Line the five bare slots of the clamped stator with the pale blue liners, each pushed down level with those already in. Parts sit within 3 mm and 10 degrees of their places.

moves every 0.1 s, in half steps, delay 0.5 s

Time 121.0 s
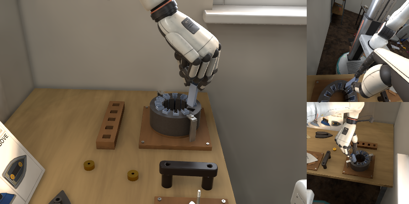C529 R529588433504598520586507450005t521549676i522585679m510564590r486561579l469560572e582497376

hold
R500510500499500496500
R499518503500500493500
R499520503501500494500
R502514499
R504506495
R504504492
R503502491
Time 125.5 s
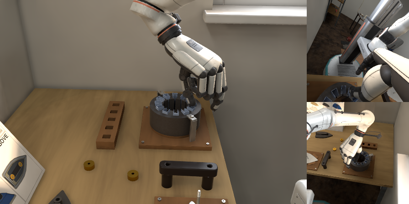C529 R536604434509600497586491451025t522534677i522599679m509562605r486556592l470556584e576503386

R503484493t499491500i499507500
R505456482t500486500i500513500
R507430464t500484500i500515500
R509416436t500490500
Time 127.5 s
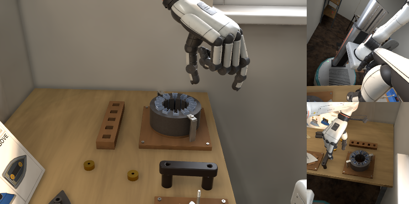C529 R538577413509600497586491451052t521516677i521616678m509561605r486557594l470556584e589493371

hold
hold
hold
hold
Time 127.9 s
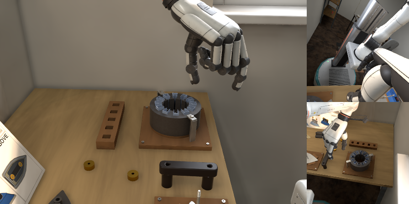C529 R538577413509600497586491451052t521516677i521616678m509561605r486557594l470556584e589493371

done
